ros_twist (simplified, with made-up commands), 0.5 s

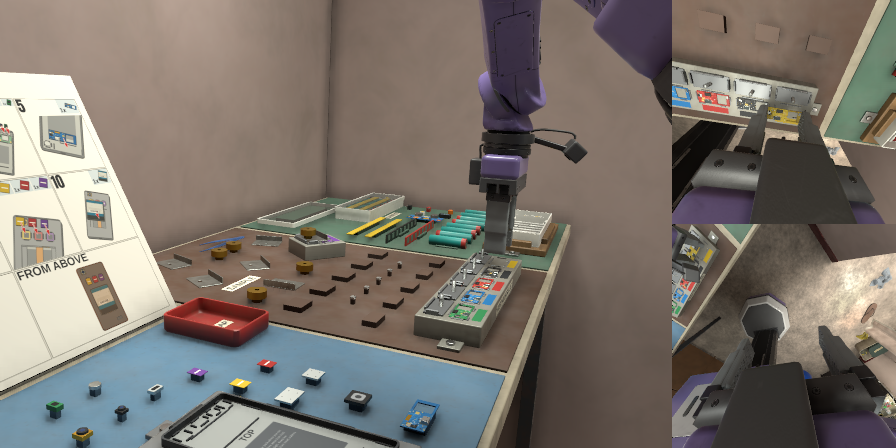R 338 -258 308, 0 0 -100, 0 -100 0, 94. L 509 -43 58, -1 0 -100, 56 -83 -1, 45. Base. Camera -70 591 252, 83 -52 -21, -52 -85 3

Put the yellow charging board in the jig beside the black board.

right_twist: {linear: {x: 0.000, y: 0.000, z: 0.000}, angular: {x: 0.00, y: 0.00, z: 0.00}}
right_gripper: {position: 0.094}
left_twist: {linear: {x: 0.000, y: -0.006, z: -0.017}, angular: {x: 0.00, y: 0.00, z: 0.00}}
left_gripper: {position: 0.041}
cmd_vel: {linear: {x: 0.000, y: 0.000}, angular: {z: 0.000}}
